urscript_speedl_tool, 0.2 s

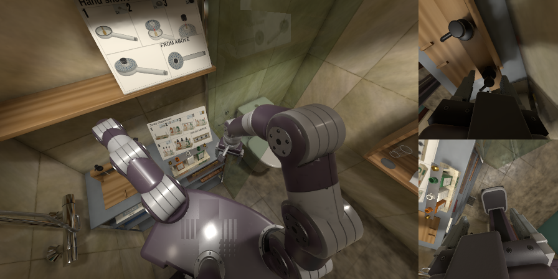R 92 607 324, 0 100 0, 94 0 -35, 94. L -516 804 464, 1 100 1, 9 -1 100, 58. Base. Camera 961, 0 82 58, 100 0 0

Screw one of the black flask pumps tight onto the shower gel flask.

speedl(in_tool([-0.002, 0.005, -0.001, 0.00, 0.00, 0.00]), a=5) # right
rq_move(0) # right
speedl(in_tool([0.007, 0.001, 0.007, 0.02, 0.00, -0.01]), a=5) # left
rq_move(98) # left
set_base([0.000, 0.000, 0.00])
